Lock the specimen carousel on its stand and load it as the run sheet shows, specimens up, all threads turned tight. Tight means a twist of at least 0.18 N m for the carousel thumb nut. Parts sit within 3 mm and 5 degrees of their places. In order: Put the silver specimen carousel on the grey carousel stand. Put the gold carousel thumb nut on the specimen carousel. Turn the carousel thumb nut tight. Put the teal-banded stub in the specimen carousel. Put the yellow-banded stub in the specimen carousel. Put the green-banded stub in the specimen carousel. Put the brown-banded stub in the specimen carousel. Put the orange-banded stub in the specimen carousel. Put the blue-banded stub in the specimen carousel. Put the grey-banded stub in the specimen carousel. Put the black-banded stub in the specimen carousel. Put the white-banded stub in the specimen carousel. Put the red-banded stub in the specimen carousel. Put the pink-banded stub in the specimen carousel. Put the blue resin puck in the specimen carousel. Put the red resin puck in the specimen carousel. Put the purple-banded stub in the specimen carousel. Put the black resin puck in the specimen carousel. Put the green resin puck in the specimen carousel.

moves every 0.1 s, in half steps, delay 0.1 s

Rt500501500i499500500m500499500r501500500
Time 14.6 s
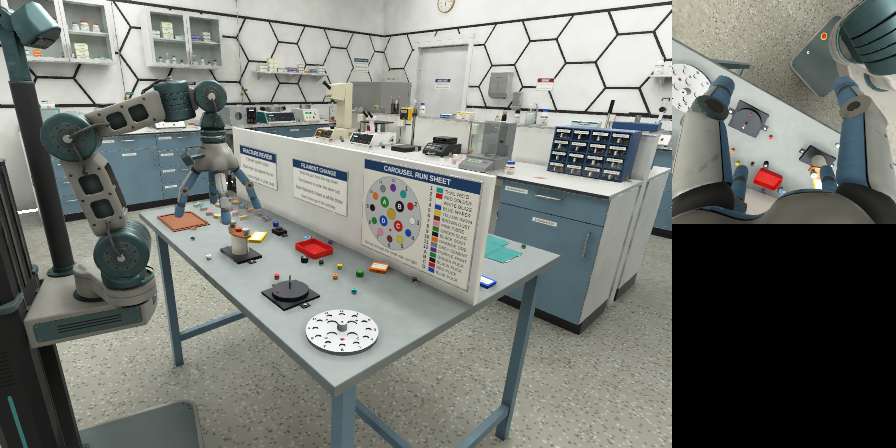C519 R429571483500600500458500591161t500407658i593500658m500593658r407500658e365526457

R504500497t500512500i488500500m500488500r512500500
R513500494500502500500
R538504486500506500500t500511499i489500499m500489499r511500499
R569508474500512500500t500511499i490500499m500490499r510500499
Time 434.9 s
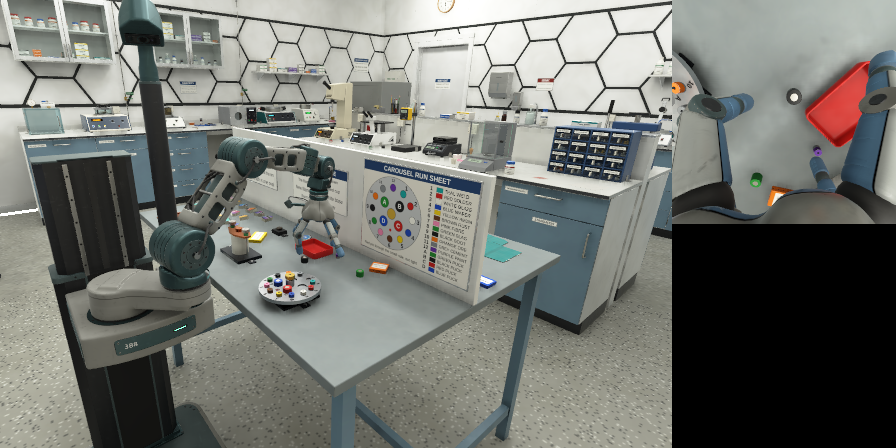C519 R486622547497600498577504563111t500437658i624500638m500567658r376500638e443541495

R500490500t500512500m500489500
R500494498502500498500t500512500m500488500
Rt500512500m500488500
Rt500513500m500488500
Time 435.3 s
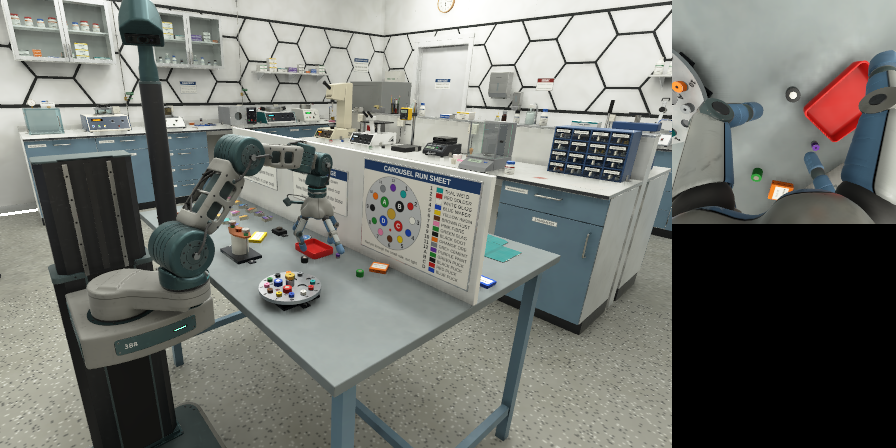C519 R487619547499600500577501563083t500452658i624500638m500554658r376500638e441540493

Rt500513500m500487500
Rt500513500m500487500
Rt500513500m500487500
Rt500511500m500487500
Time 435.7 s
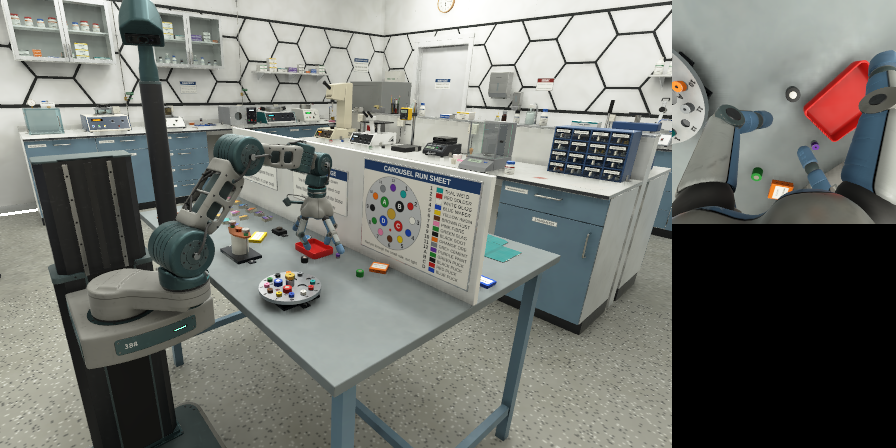C519 R486619547500600500577500563051t500469658i624500638m500539658r376500638e441540493

Rt500506500m500487500
Rt500503499m500496499
Rt500506498i499500501m500493497r502500501
Rt500502499i500500501m500497499r500500499
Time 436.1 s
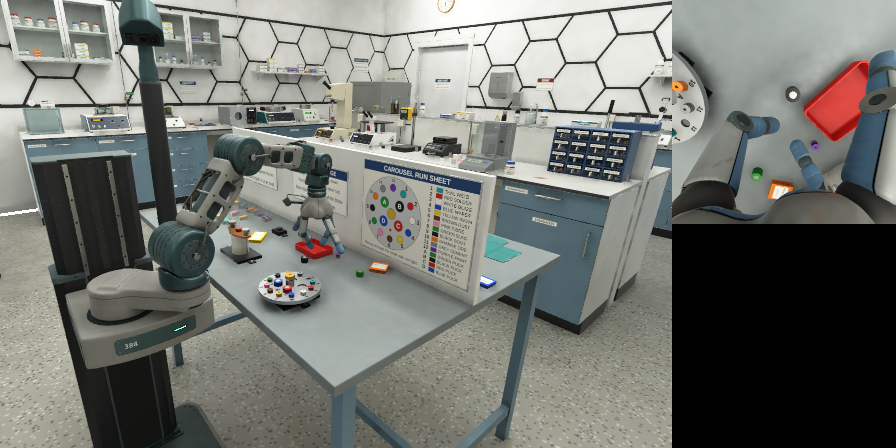C519 R486619547500600500577500563027t500479658i624500638m500525658r376500638e441540493

R500498502t500503499i499500501m500493498r502500501
R505496503500504500500t500505498i495500504m500490497r504500504
R518494513500510500500t500498501i501500500m500499501r499500499
R536496524500518500500t500499501i501500499m500501501r498500499
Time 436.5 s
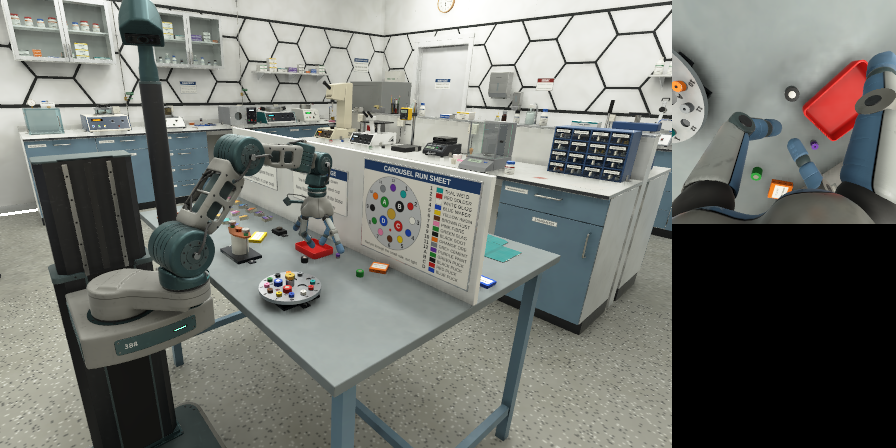C519 R487619548500600500578500562015t500484656i622500640m500518655r378500640e441540493

R555500538500528500500t500496502i503500498m500504503r497500497
R564500546500534500500
R564500546500534498500m500501501
R555502540500528498500t500499500
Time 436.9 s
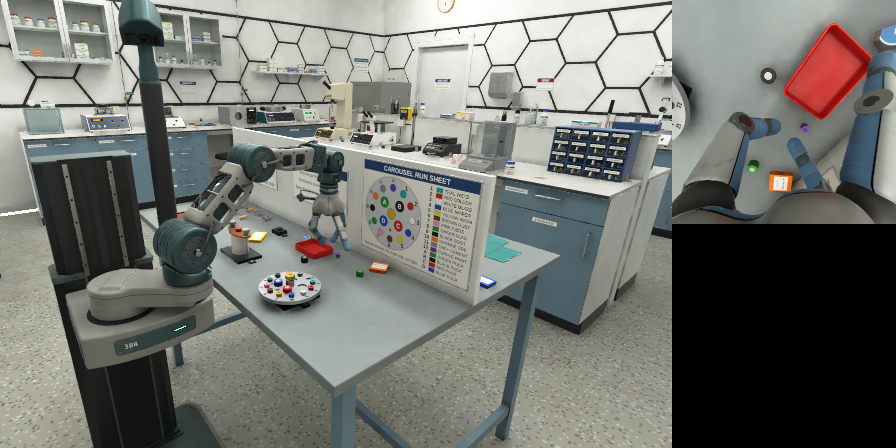C519 R497618555499600500588501547020t500481657i624500638m500520657r376500638e448547503

R536500524500518498500
R518500511502510498500
hold
hold
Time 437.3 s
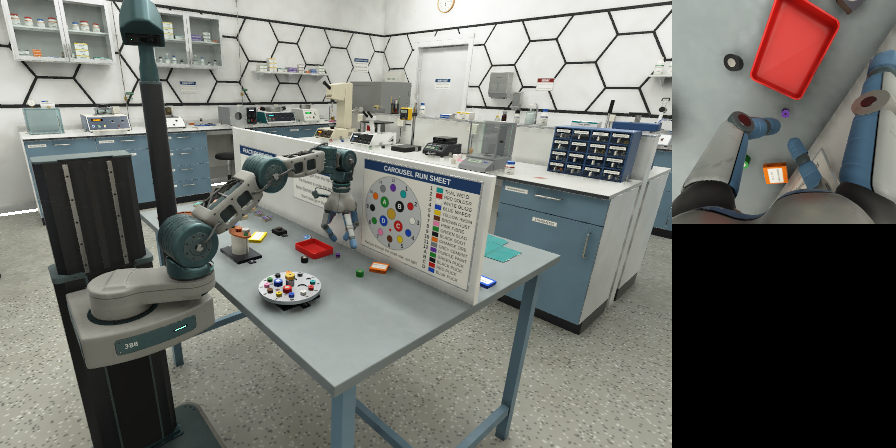C519 R506619560500600500594500533021t500480657i624500638m500520658r376500638e453555511

R500500502
hold
hold
hold
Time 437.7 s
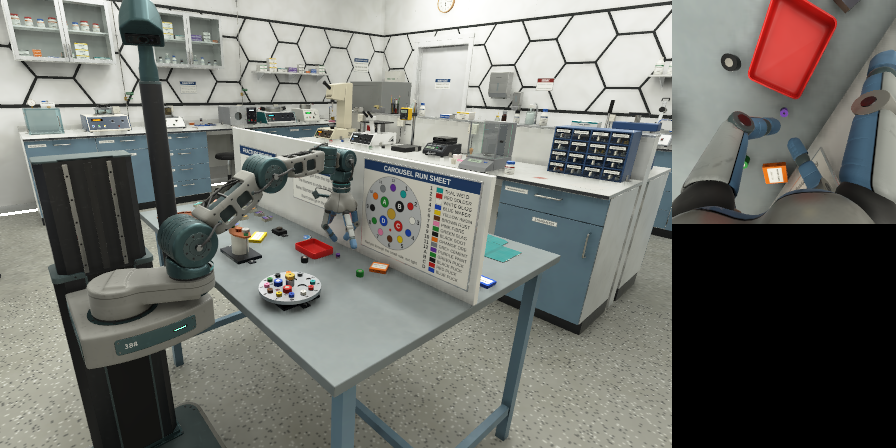C519 R506619561500600500594500533021t500480657i624500638m500520658r376500638e453555511

R496504503
R493512505
R491532506
R492550503
R496558501
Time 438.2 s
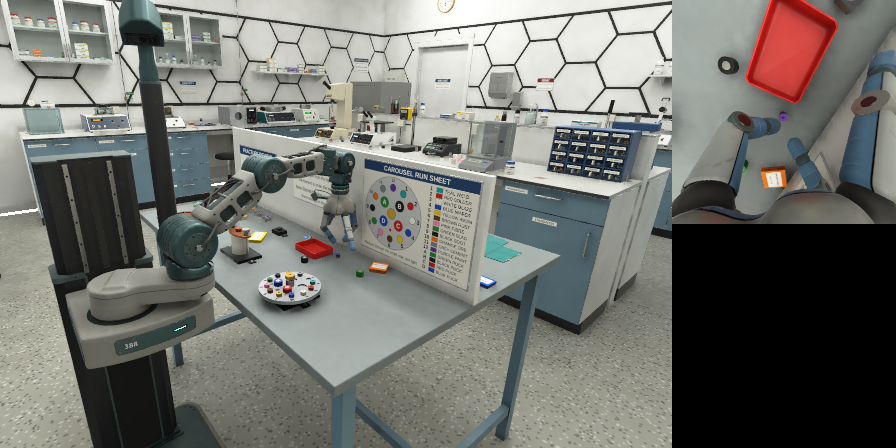C519 R505622562500600500594500533021t500480657i624500638m500520658r376500638e453555511

R500554500500500500500
R500538500
R500522500
hold
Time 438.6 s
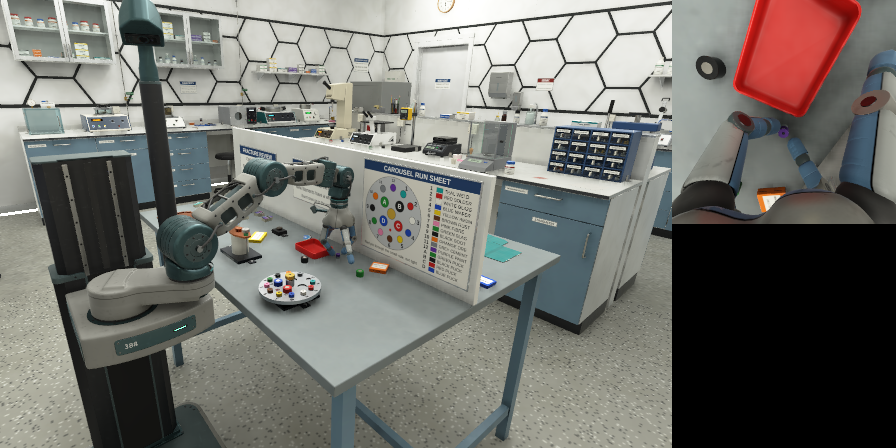C519 R504633562500600500594500533021t500480657i624500638m500520658r376500638e453558512

hold
R500500500
hold
Rt500505500m500495500
hold
Rt500505500m500495500
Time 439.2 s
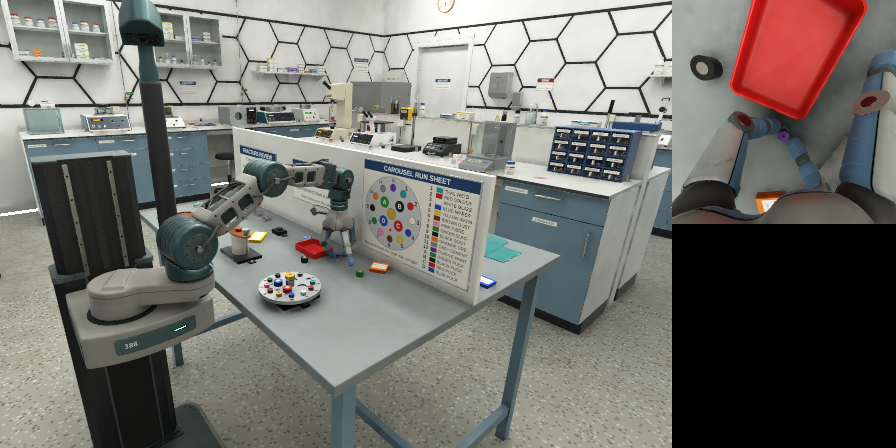C519 R504634562500600500594500533019t500481658i624500638m500519658r376500638e454558511

Rt500505500m500494500
Rt500502499m500496498
Rt500505497i497500503m500492495r503500503
Rt500506496i493500506m500490494r507500506
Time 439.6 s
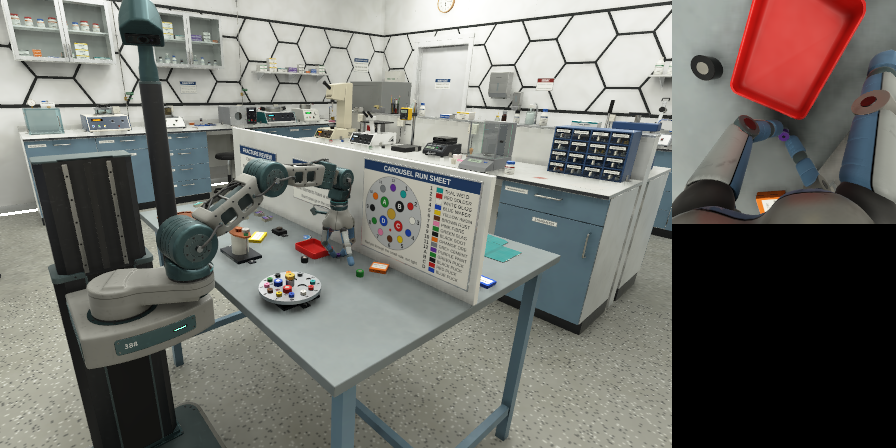C519 R504634562500600500594500533012t500485658i624500638m500516658r376500638e454558511

Rt500507497i493500506m500489495r507500506
Ri493500506m500490495r507500506
Ri493500505r507500505
Ri493500505r507500505
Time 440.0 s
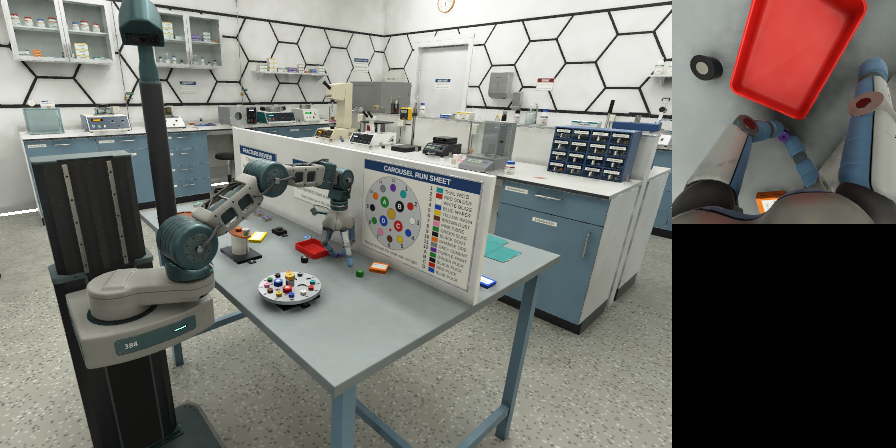C519 R504634562500600500594500533010t500486658i616500645m500515658r384500645e454558511

R500498500i493500505r507500505
R500490500i493500505r507500505
R500476498i493500504r507500504
R497452496i497500502r504500502
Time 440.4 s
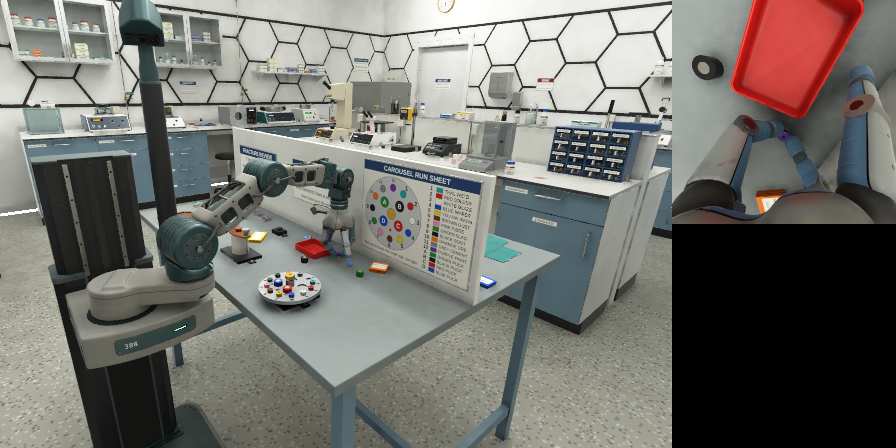C519 R504633562500600500594500533010t500486658i608500651m500515658r392500651e454558511

R497432492
R487432472498502500500i498500501r504500502
R479446445i499500500r505500503
R467470412500504500500
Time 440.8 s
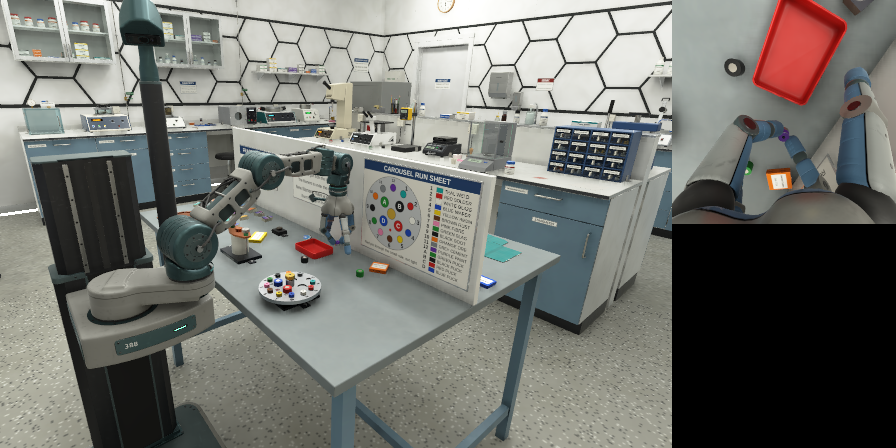C519 R503620558500600499595500532010t500486658i605500653m500515658r397500653e451553509

R459488387500506502500i498500501r503500501e468438392
R453498376500506502500i495500502r501500500
R450498372500506502500
R451498374500506502500i496500502r502500501
